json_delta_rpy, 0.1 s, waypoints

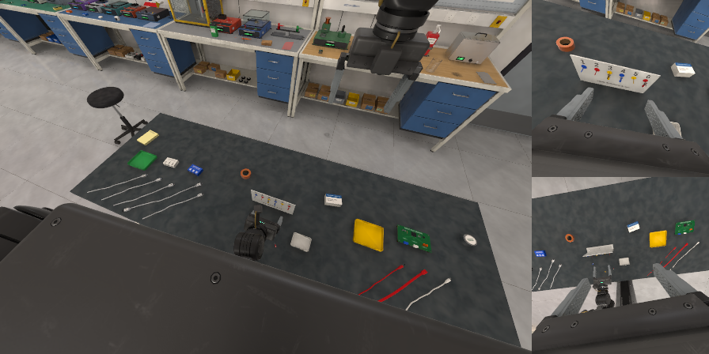R 521 -80 573, 0 0 -100, 0 -100 0, 110. L 379 85 127, 76 -8 -65, -10 -100 0, 91. Camera 118 20 806, 53 16 -83, 28 -96 0

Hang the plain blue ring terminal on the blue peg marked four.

{"right": {"position": {"x": -0.5, "y": -0.1, "z": -0.5}}, "left": {"position": {"x": -1.9, "y": -0.7, "z": 5.8}, "rotation": {"roll": 0.3, "pitch": -0.4, "yaw": -0.1}, "grip": 0.99}}
